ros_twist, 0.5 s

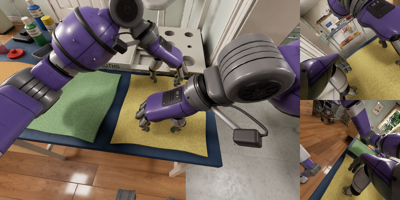R 329 1 36, 0 0 -100, -1 100 0, 52, tips 15 14 124, 21 80 126, 4 81 125, -12 81 122. L 489 -1 38, 0 0 -100, -1 100 0, 52, tips 15 -13 124, 21 -80 126, 4 -80 125, -12 -81 122. Base. Head 8 56. Camera 198 10 353, 55 8 -83, 14 -99 0

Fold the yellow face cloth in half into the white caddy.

right_twist: {linear: {x: 0.000, y: 0.000, z: -0.014}, angular: {x: 0.00, y: 0.00, z: 0.00}}
right_gripper: {position: 0.052}
right_thumb: {thumb_x: 0.000, thumb_y: 0.000, thumb_z: 0.000}
right_index: {index_x: 0.000, index_y: 0.000, index_z: 0.000}
right_middle: {middle_x: 0.000, middle_y: 0.000, middle_z: 0.000}
right_ring: {ring_x: 0.000, ring_y: 0.000, ring_z: 0.000}
left_twist: {linear: {x: 0.000, y: -0.001, z: -0.018}, angular: {x: 0.00, y: 0.00, z: -0.01}}
left_gripper: {position: 0.052}
left_thumb: {thumb_x: 0.000, thumb_y: 0.000, thumb_z: 0.000}
left_index: {index_x: 0.000, index_y: 0.000, index_z: 0.000}
left_middle: {middle_x: 0.000, middle_y: 0.000, middle_z: 0.000}
left_ring: {ring_x: 0.000, ring_y: 0.000, ring_z: 0.000}
cmd_vel: {linear: {x: 0.000, y: 0.000}, angular: {z: 0.000}}
head: {pan: 0.00, tilt: 0.00}
